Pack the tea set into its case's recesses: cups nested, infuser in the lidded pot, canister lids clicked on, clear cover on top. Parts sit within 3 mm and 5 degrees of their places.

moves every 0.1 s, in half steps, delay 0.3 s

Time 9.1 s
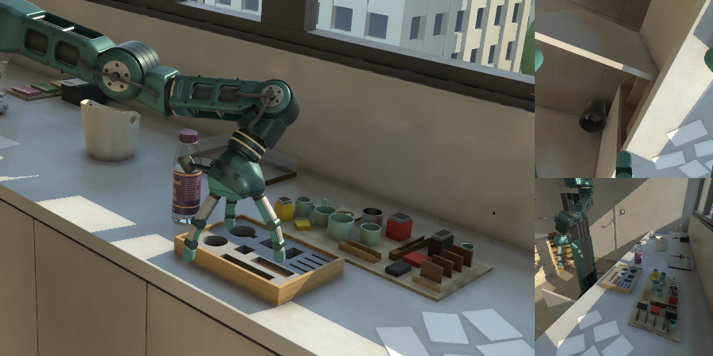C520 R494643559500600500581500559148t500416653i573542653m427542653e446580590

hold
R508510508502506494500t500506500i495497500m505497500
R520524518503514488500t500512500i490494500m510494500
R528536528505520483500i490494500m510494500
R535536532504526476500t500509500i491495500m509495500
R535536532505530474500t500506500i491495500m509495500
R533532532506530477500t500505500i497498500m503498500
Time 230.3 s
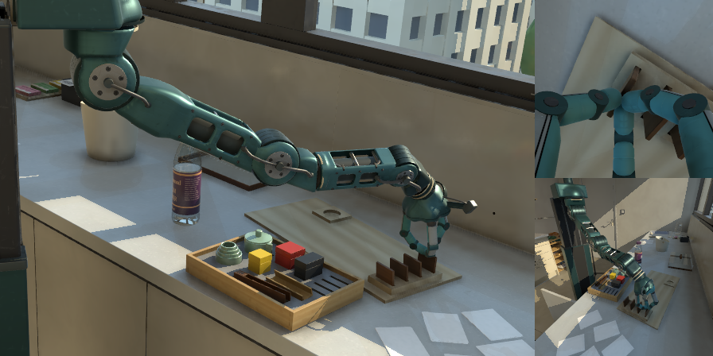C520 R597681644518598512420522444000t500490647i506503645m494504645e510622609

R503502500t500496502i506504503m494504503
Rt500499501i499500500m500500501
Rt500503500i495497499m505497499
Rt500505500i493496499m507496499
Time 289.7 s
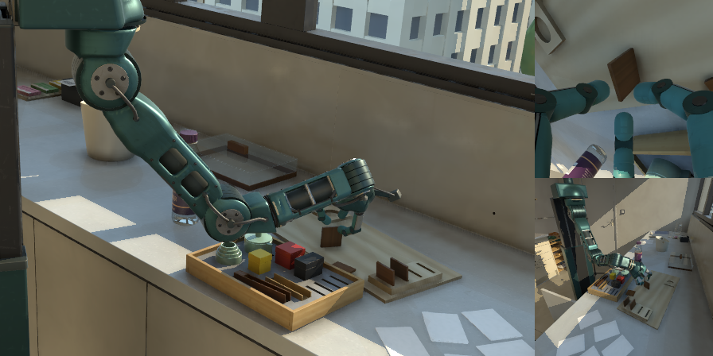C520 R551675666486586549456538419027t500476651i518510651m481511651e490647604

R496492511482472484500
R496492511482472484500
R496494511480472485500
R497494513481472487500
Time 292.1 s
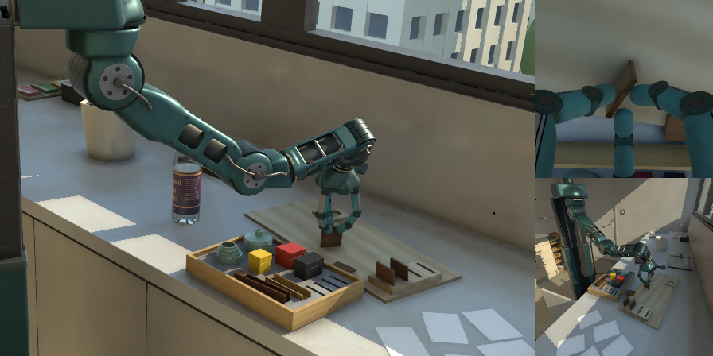C520 R549682671501600500530500404018t500481651i514508650m485508650e497632622

Rt500504501i497498501m503498501
hold
Rt500506500i496498500m504498500
Rt500506500i495497500m505497500
Rt500506500m505497500
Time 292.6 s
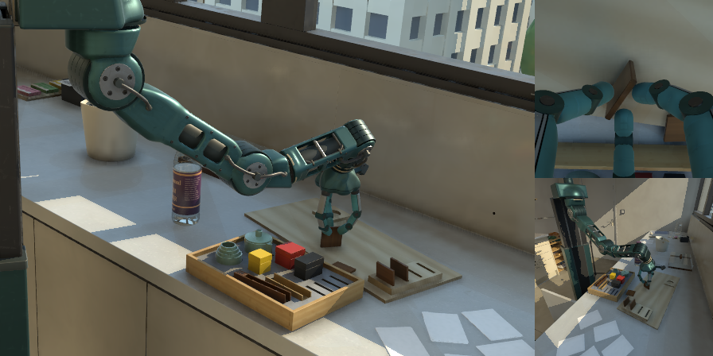C520 R549682671501600500529500404020t500481653i515509652m485509652e497632622

Rt500501500i495497500m505497500
Rt500500499i495497499m500500499
Ri494497499
Rt500503499m501499499
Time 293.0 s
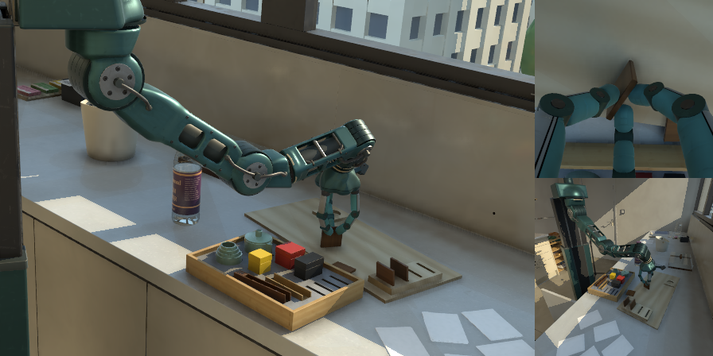C520 R549682671501600500529500404009t500487654i511507653m489506653e497632622

Rt500508497i495497497m508495497
Rt500512495i491495494m513492494
Rt500514493i487493491m515491491
Rt500514493m512492493
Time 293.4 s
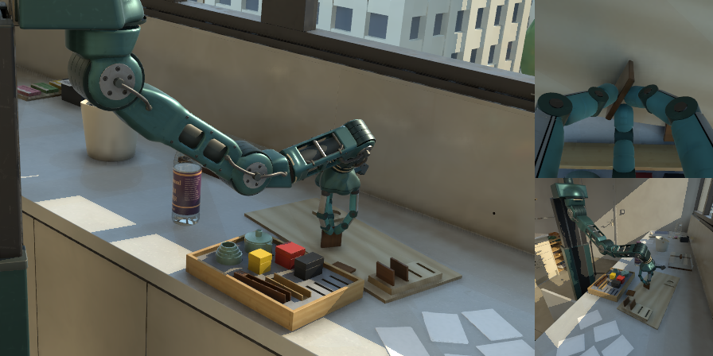C520 R549682671501600500529500404007t500485653i508504653m490506653e497632622

Ri489493492m511493493
Ri489493493m510493494
Ri490493493m510493493
R500496500i490493493m510493493
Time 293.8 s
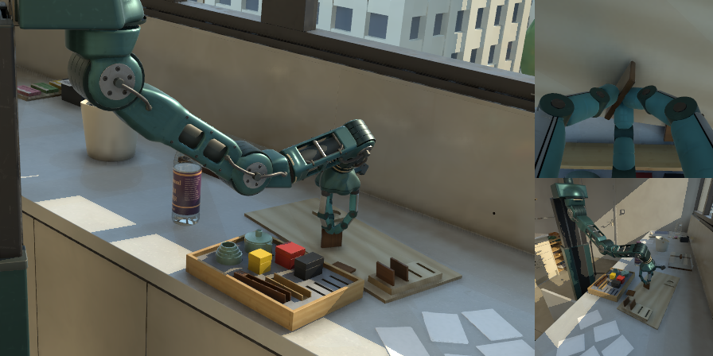C520 R549682671501600500529500404003t500486653i506504652m494504652e497632622

R499474498i490493493m510492493
R498452491500502500500i490493493m510492494
R493442467500514500500i490493493m510492494
R486446439501526502500i490492493m509492494
R482460421501534502500i490492493m509492493
R480472416502536499500i490492493m509492493
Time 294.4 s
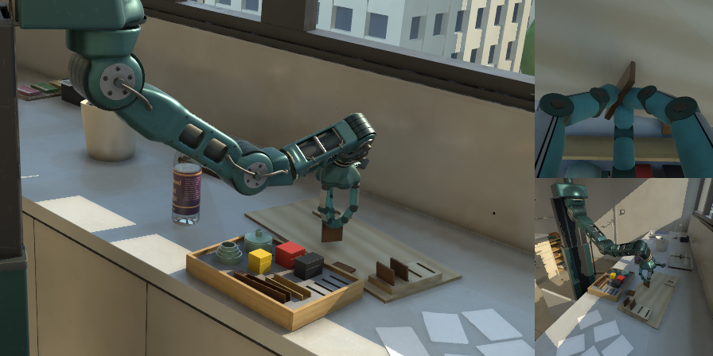C520 R549675670501600500528500404003t500486653i506504652m494504652e497633621

R482480414500538500500i491492493m509492494
R481480417500538500500t500514493i491492493m509491494
R484480420500538500500i491492493m509491494
R482482421500536500500i491492493m509491494
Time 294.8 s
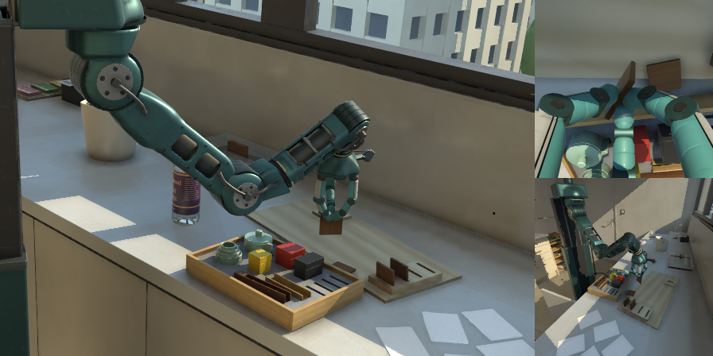C520 R545667654502600501504501400003t500486653i506504652m494504651e492643611

R482484421500536500500i491491494m508491494
R484486423501538502500i491491494m508491494
R483492426501538502500i491491494m508491494
R485496427500538500500i491491493m508491494
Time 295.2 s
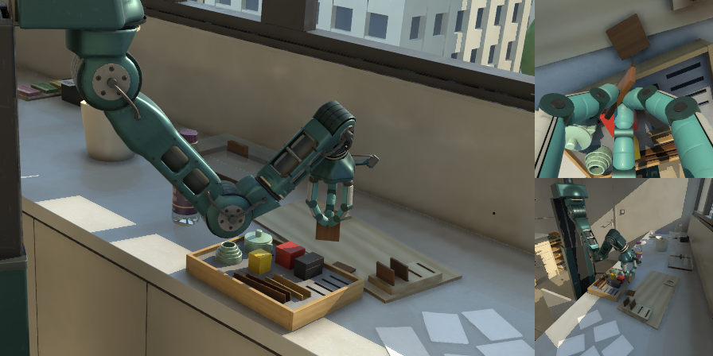C520 R542664639502600502480502402003t500486653i506504652m494504652e489648604

R485502427500536500500i491491493m508491494
R484506430500536500500i492491493m508491494
R487524436500534500500t500515492i492491493m508491494
R489542445500530500500i492491493m508491494
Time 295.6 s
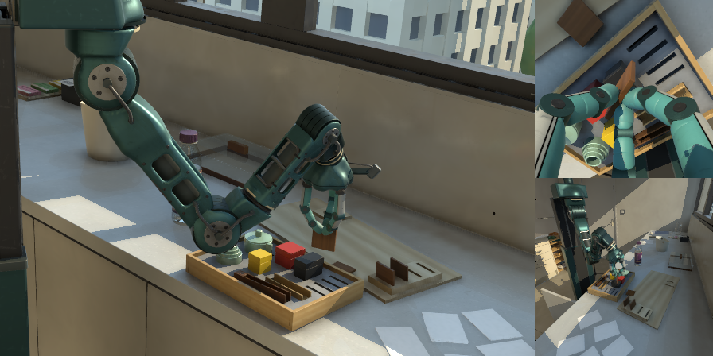C520 R538662621503600502451504413003t500486653i506504652m493504652e483654595

R491548461501522502500i492491494m507491494
R494540477500514500500i492491494m507491494
R498524488i492491494m507490494
Ri492491494m507490494
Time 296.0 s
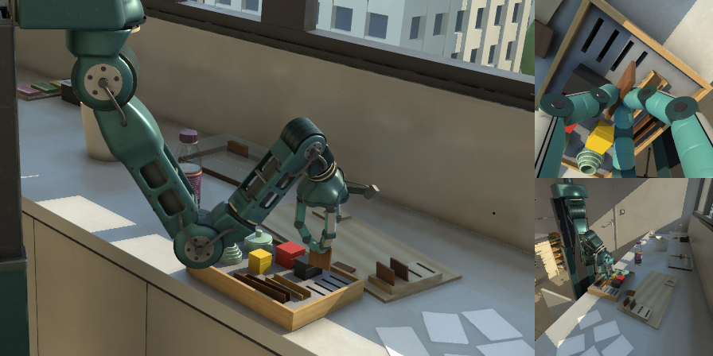C520 R536667609503600503434504425003t500486653i506504652m494504652e477658591

Ri492491494m507490494
Ri493491494m507490495
Ri493491494m507490495
Ri493491494m507490495
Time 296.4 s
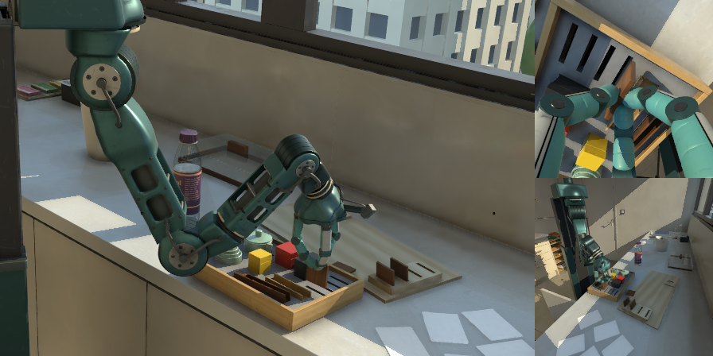C520 R535672606503600502429504430003t500486653i506504652m493504652e472660589

Ri493491494m507490494
Ri493491494m506490494
Ri493491494m506490494
Rt500515492i493491495m506490495
Ri494491495m506490495
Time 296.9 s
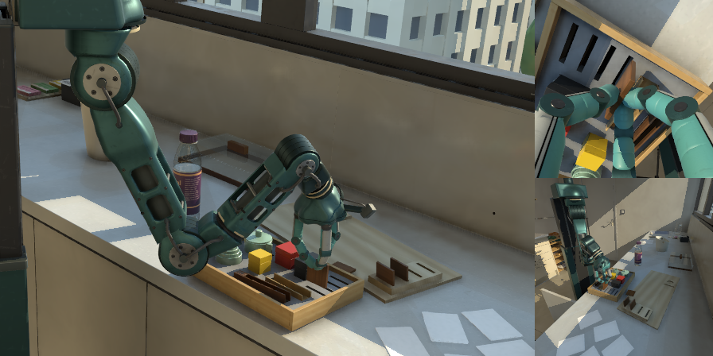C520 R535672606503600502429504430003t500486653i506504652m493504652e472660589

Ri494491495m506490495
R501502502i494490494m506490495
R500506503502500499500i494490494m506490495
R498510501503500497500i494490495m506490495
R497512500503502497500i494490495m506490495
R499512498503502497500i494490495m506490495
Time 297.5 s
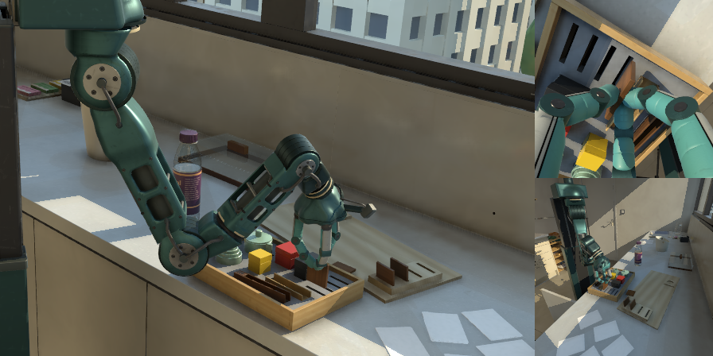C520 R535672606503600502429504430003t500486653i507504652m493504652e472660589

R500512500i494490495m506490495
R500512500502500499500i494490495m506490496
R500512500t500516492i494490495m506490496
R500512500i494490495m506490495
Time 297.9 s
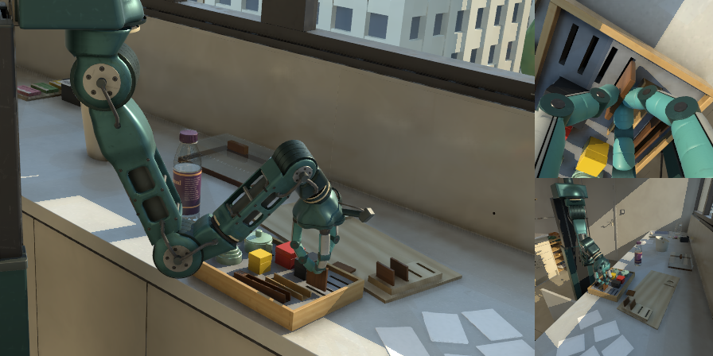C520 R535674606505600505429507430003t500486653i507504652m493504652e470661589

R500512500i494490495m506490495
R500514500i494490495m506490495
R500512500i494490495m506490495
R500512500i494490495m506490495
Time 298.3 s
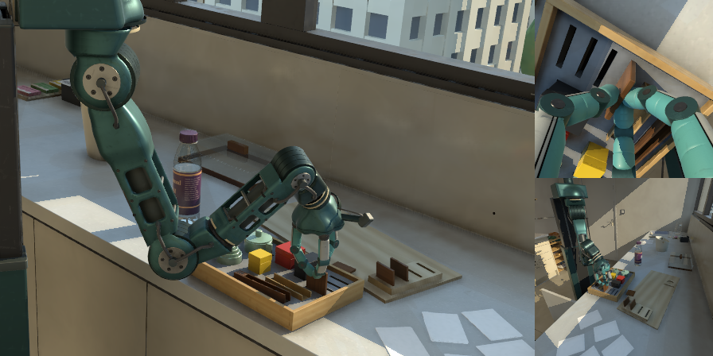C520 R535677606506600505429508430003t500487653i507504652m493504652e467662589

R500512500i494490495m506490495
R500512500i494490495m506490495
R500510500i494490495m506490495
R500510500i494490495m506490495
